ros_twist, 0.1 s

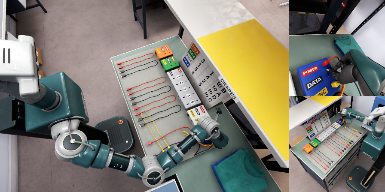R 693 -355 898, 4 2 -100, 59 -81 0, 0, tips 14 36 125, 16 55 125, 6 44 69, -10 40 60, -21 39 55. Base. Camera 334 -294 1723, 9 37 -92, 93 -36 -5

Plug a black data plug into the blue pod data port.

twist: {linear: {x: 0.000, y: 0.000, z: 0.000}, angular: {x: 0.00, y: 0.00, z: 0.00}}
gripper: {position: 0.000}
thumb: {thumb_x: -0.005, thumb_y: -0.035, thumb_z: 0.015}
index: {index_x: -0.005, index_y: 0.035, index_z: 0.015}
middle: {middle_x: 0.000, middle_y: 0.000, middle_z: -0.009}
ring: {ring_x: 0.000, ring_y: 0.000, ring_z: 0.000}
little: {little_x: 0.000, little_y: 0.000, little_z: 0.000}
cmd_vel: {linear: {x: 0.000, y: 0.000}, angular: {z: 0.00}}
